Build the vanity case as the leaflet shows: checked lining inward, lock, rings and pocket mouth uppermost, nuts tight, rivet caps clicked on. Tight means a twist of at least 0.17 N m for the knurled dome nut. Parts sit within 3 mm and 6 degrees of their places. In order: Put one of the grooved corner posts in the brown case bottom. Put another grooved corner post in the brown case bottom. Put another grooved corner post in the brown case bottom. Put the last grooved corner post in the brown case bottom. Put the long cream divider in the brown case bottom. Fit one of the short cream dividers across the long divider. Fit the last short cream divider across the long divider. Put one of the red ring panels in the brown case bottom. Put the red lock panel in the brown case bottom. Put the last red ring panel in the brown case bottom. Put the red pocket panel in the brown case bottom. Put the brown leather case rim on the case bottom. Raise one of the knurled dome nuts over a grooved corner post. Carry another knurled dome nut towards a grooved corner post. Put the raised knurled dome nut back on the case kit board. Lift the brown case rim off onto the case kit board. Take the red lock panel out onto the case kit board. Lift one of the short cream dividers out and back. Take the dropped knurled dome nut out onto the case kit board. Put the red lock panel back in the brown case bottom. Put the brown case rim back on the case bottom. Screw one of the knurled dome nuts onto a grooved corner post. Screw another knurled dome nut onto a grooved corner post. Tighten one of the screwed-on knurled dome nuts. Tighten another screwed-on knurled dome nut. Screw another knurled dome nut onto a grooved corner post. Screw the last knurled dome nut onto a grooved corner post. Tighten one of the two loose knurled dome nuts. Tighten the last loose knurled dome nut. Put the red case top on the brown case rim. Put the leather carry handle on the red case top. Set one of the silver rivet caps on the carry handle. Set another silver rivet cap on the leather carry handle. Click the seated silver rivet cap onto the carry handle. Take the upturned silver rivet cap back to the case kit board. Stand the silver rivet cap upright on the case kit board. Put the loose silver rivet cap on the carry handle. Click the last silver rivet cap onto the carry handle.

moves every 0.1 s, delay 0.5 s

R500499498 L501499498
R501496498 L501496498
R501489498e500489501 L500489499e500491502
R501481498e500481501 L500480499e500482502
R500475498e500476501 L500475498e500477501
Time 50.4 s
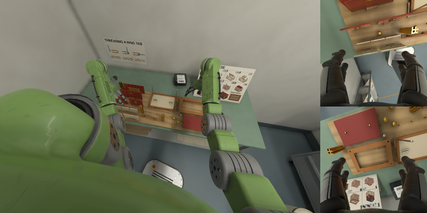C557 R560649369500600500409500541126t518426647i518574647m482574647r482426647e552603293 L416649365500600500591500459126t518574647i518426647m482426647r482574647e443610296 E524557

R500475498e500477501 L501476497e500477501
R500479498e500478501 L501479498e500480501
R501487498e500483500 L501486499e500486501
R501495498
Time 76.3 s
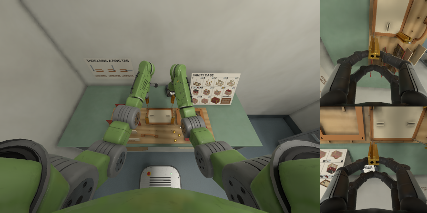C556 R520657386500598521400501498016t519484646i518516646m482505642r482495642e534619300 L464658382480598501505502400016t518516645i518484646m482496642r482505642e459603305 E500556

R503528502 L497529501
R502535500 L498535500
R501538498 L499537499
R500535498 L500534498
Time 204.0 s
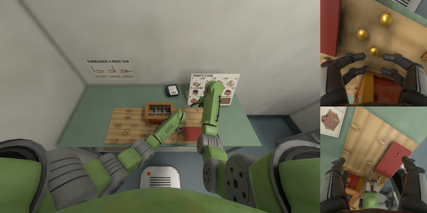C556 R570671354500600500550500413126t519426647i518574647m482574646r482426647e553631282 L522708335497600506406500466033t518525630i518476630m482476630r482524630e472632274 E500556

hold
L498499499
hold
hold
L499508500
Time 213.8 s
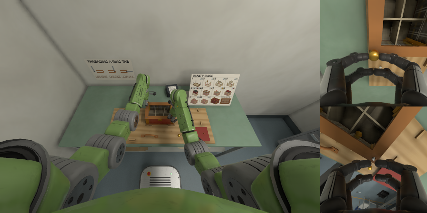C556 R525683345504600494581500559008t519488630i518512630m482512630r482489630e538633275 L463683384493600500498500400017t518517630i518484630m482493627r482507626e456614307 E500556

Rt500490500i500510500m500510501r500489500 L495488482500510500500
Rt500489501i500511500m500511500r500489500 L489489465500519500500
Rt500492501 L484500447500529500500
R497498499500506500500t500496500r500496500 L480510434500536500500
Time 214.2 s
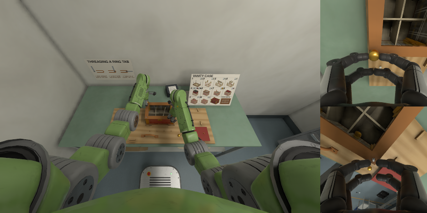C556 R524683346504600494581500559009t519487631i518513631m482513630r482488631e538633275 L463683384493600500498500400017t518517630i518484630m482493627r482507626e456614307 E500556

R491497504501518500500i500502500m500502500 L479514431499539501500
R485496509501531500500t500500499 L481515438499535501500
R481496514502542500500 L485516451499528501500
R478496517502549501500e492490516 L489519465498521500500e496507477
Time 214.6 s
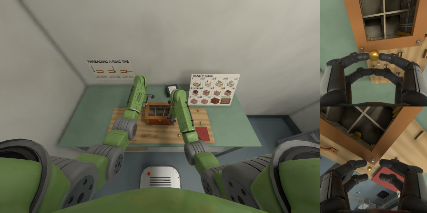C556 R524683345504600494581500559030t519477631i518522631m482523631r482477631e538633274 L459680370493600503472501404017t518517630i518484630m482493627r482507626e452624292 E500556

R477495517502551501500e492491515 L493526475498515500500e497508475
R477494516502552500500 L494537478500512500500t500493496i500510496e497508476
R477495515502552499500 L494549477500512501500
R476493515503551499500 L495548480500510500500
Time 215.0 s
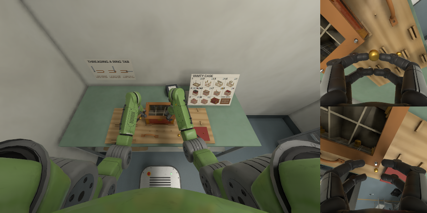C556 R519682350502600494598499521033t519475631i518524631m482524630r482476631e536633280 L451686346495600507430501429017t518517630i518484630m482493627r482507626e448634266 E500556

R476494515503552499500 L496538486500506500500
R477495515502550499500 L498522493501503500500
R479495514501548499500 L500509497
R483495512501540499500
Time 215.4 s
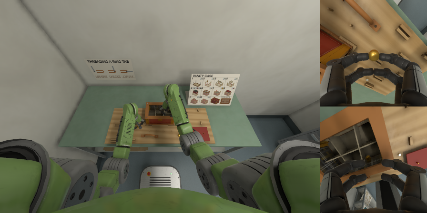C556 R510680356499600496590499456033t519476631i518524631m482524630r482476631e533630284 L449698337496600506418500443017t518517630i518484630m482493627r482507626e446636257 E500556

R488496508501529499500
R493498503500517500500
R497498501500508500500
R500499499
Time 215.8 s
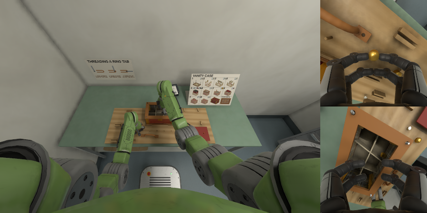C556 R500678363499600499537500407033t519476631i518524631m482524630r482476631e528627291 L447712333497600506413500450017t518516630i518483630m482493627r482507626e446639253 E500556

R501499499
hold
hold
hold
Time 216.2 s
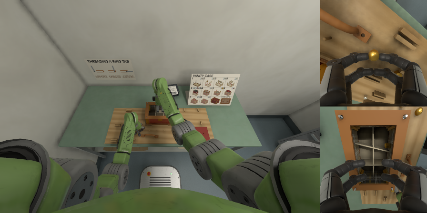C556 R495677367500600499499499400033t519476631i518524631m482524630r482476631e524623296 L448712333497600507413500450017t518516630i518483630m482493627r482507626e446639252 E500556

L501500500
R502499499
hold
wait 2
L500502499
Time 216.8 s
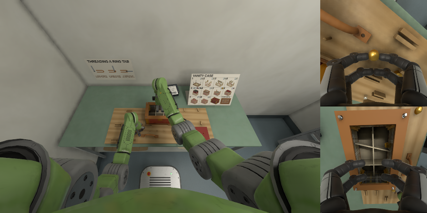C556 R495677367500600499499499400033t519476631i518524631m482524630r482476631e524623296 L447712333497600507413500450017t518516630i518483630m482493627r482507626e446639252 E500556

L500504499
L500505499
L500505500
hold
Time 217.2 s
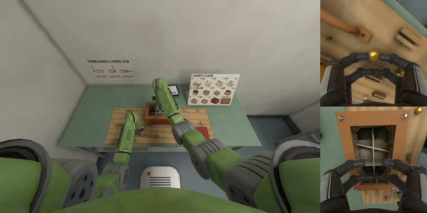C556 R496677367500600500499500400033t519476631i518524631m482524630r482476631e524623296 L448712333497600507413500450017t518516630i518483630m482493627r482507626e446639252 E500556

hold
hold
Rt500497502i500503502m500503502r500496502
Rt500479509i500521510m500521510r500479510
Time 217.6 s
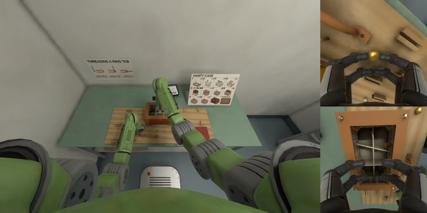C556 R496677367500600500499500400033t519476631i518524631m482524630r482476631e524623296 L447714333497600506413500450017t518516630i518483630m482493627r482507626e446639252 E500556

Rt500451509i500550511m500550511r500450511
Rt500434497i500568498m500568498r500432498
Rt500444488i500559488m500559488r500441488
Ri500534485r500466485
Rt500488492i500513491
Rt500497497
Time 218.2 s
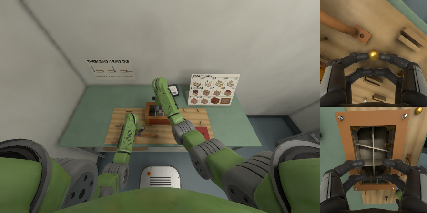C556 R496677367500600500499500400054t519464637i518535637m482535637r482465637e524623296 L447715333497600507413500450017t518516630i518483630m482493627r482507626e446640252 E500556

Lt500494497i500511495
R500503498t500505504i500494503m500495503r500506503 Lt500497499i500506498r500499500
R500510498r500506503 Lt500499500i500501500m500501500r500499500
R501516498501500501500t500505504i500494503r500506503 Lt500501500i500499500m500499500r500501500
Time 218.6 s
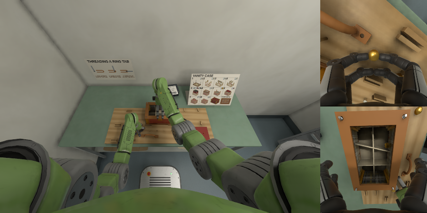C556 R496677367500600499499499400126t519401629i518600631m482601630r482400631e524623296 L447715333497600507413500450017t518516630i518483630m482493627r482507626e446640252 E500556

R501518498t500504504i500498501m500495502r500502501 Lt500502499i500498500m500498500r500502500
R501517498t500502501i500496502m500498501r500503502 L500491499500503500500t500502499i500498500m500497500r500503500
R501512499t500506504i500490506m500491506r500510506 L500477501500507500500t500503499i500497500m500496500r500504500
R501507499t500501501i500499501m500498501r500501501 L498466504501518501500t500508501i500492500m500487502r500512502
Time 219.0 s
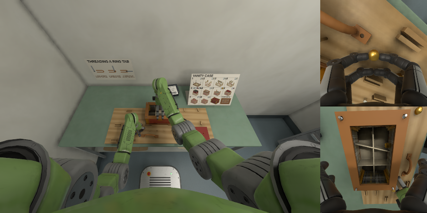C556 R495678367500600499499499400126t519401629i518597632m482600631r482403632e524624295 L447715333497600507413500450017t518517630i518483630m482493627r482507626e446640252 E500556

Ri500503498m500499500r500497498 L495461508502534501500t500505501i500494500m500487503r500513503
Ri500506496m500502498 L494461510503544501500i500497500m500488503r500511503
R500499499i500504498 L493461511503548500500r500507503
L493462512503549500500
